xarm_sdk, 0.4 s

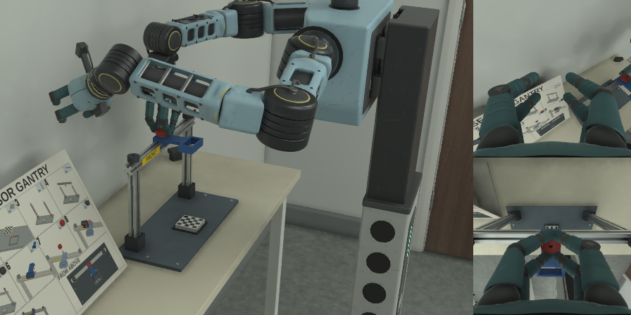R 431 137 256, -1 0 -100, 1 -100 0, 0, tips 21 -4 128, 19 7 130, -19 6 130, -19 -8 130. L 485 441 401, 70 -42 -57, -51 -86 0, 38, tips 18 27 131, 19 -27 131, -19 -27 131, -19 27 131. Base. Camera -283 1666 924, 30 -87 -40, -94 -34 4
right.set_servo_cartesian([431.3, 136.5, 256.4, 179.9, 0.3, 0.4])
right.set_gripper_position(0)
right.move_thumb(20.9, -3.6, 128.2)
right.move_index(18.6, 6.9, 129.9)
right.move_middle(-18.6, 5.7, 130.0)
right.move_ring(-18.6, -7.7, 129.9)
left.set_servo_cartesian([484.6, 441.0, 400.6, 180.0, -55.1, -30.8])
left.set_gripper_position(291)
left.move_thumb(18.5, 27.4, 131.2)
left.move_index(18.6, -27.1, 131.0)
left.move_middle(-18.6, -26.7, 130.9)
left.move_ring(-18.6, 26.5, 131.3)
base.move(0.0, 0.0, 0.0)

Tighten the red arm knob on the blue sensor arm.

right.set_servo_cartesian([431.3, 136.5, 257.0, 179.9, 0.3, -0.3])
right.set_gripper_position(167)
right.move_thumb(18.9, -20.9, 131.2)
right.move_index(18.6, 20.1, 130.8)
right.move_middle(-18.6, 20.3, 131.0)
right.move_ring(-18.6, -20.7, 131.0)
left.set_servo_cartesian([484.5, 440.7, 400.9, 180.0, -55.1, -30.8])
left.move_index(18.6, -27.1, 131.8)
left.move_middle(-18.6, -25.9, 131.1)
left.move_ring(-18.6, 26.9, 131.3)
base.move(-0.1, 0.1, 0.0)
